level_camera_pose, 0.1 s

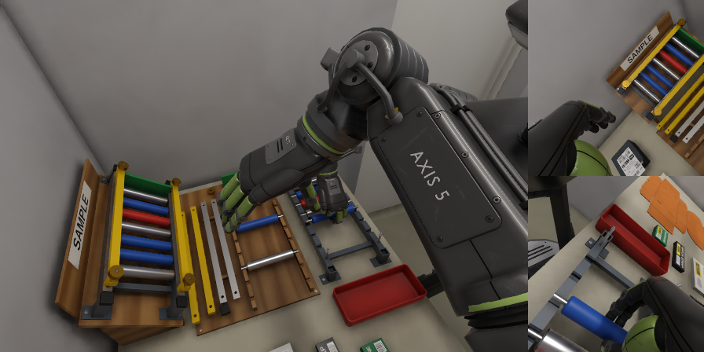R 165 719 565, -4 99 13, 29 13 -95, 19, tips 15 30 124, 23 63 126, 7 64 125, -10 43 56, -22 42 51. L -8 323 266, 0 100 0, 100 0 3, 96, tips 15 12 123, 21 -106 124, 4 -106 125, -13 -107 122, -28 -104 102. Base. Camera 782, -5 70 72, 100 6 0
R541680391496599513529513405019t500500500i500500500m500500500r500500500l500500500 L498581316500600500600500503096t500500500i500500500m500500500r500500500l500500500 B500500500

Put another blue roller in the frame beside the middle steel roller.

R541683391496599513528513405004t503526490i498485495m499489495l501499500
